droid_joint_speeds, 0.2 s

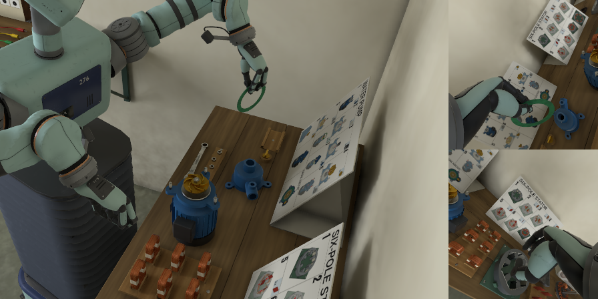R joints 97 88 -63 121 111 -90 79, 476 -242 266, 0 0 -100, 99 14 0, 11, tips 14 23 91, 14 56 91, 6 36 62. L joints 105 87 -64 116 119 -95 77, 477 236 313, 0 1 -100, -99 13 0, 0, tips 13 -35 105, 18 -42 106, 3 -40 106. Torso joints 229. Base. Camera 896 -598 938, -37 65 -67, 83 55 8

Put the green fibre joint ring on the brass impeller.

[0.00, -0.04, -0.01, -0.04, -0.01, 0.00, -0.01, 0.86, 0.000, 0.000, 0.000, 0.000, 0.000, 0.000, 0.000, 0.000, 0.000, -0.02, -0.02, -0.01, -0.04, -0.02, 0.01, -0.03, 1.00, 0.000, 0.000, 0.000, 0.000, 0.000, 0.000, 0.000, 0.000, 0.000, 0.000, -0.039, -0.034, -0.24]
